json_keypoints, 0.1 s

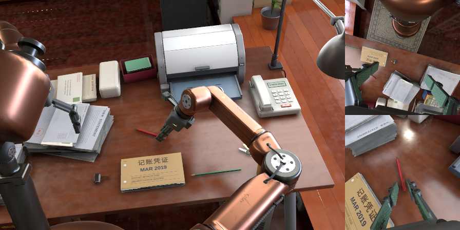R 733 -232 771, 26 45 -85, 87 -49 0, 30. L 495 58 1100, 0 0 -100, 0 100 0, 138. Camera -160 -258 1810, 69 -1 -73, -9 -99 -7
{"right": {"points": [702.5, -286.4, 873.6, 711.6, -219.5, 771.3, 755.1, -244.1, 771.3]}, "left": {"points": [494.7, 58.0, 1220.2, 494.5, 136.9, 1100.1, 494.7, -21.1, 1100.3]}}

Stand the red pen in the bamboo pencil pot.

{"right": {"points": [702.8, -286.3, 865.8, 712.0, -219.5, 763.4, 755.6, -244.1, 763.5]}, "left": {"points": [494.5, 58.1, 1220.4, 494.4, 137.0, 1100.3, 494.4, -21.0, 1100.5]}}
